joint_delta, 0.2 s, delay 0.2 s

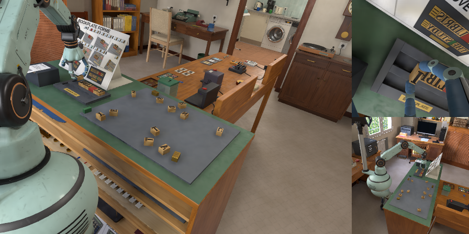R joints 48 47 70 1 51 131, 404 -503 919, 2 -14 -99, -100 -1 -1, 93, tips 0 -111 126, 23 13 147, -23 12 147. Torso joints 276. Base. Camera -586 164 1412, 43 -74 -51, -81 -57 14

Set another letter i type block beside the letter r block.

R499512513504473499485t500500500i492499498m508500498
